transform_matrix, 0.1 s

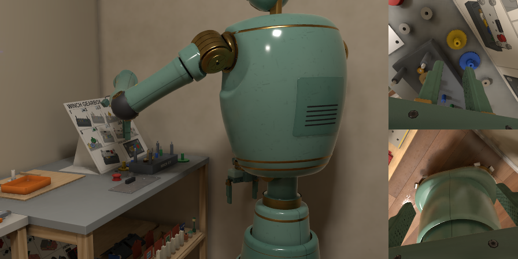R 283 -39 683, 0 0 -100, 0 -100 0, 110. L 491 362 935, 1 0 -100, 99 -11 1, 28. Base. Camera -1011 868 1202, 87 -47 -15, -47 -88 0
right matrix: 1.000 0.000 -0.001 0.283 0.000 -1.000 -0.001 -0.039 -0.001 0.001 -1.000 0.683; gripper: 0.110
left matrix: 0.110 0.994 0.010 0.491 0.994 -0.110 0.004 0.362 0.005 0.010 -1.000 0.935; gripper: 0.028
base: 0.000 0.000 0.000

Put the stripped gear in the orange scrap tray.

right matrix: 1.000 0.000 0.000 0.283 0.000 -1.000 0.000 -0.039 0.000 0.000 -1.000 0.683
left matrix: 0.109 0.994 0.004 0.468 0.994 -0.109 0.001 0.327 0.002 0.003 -1.000 0.930
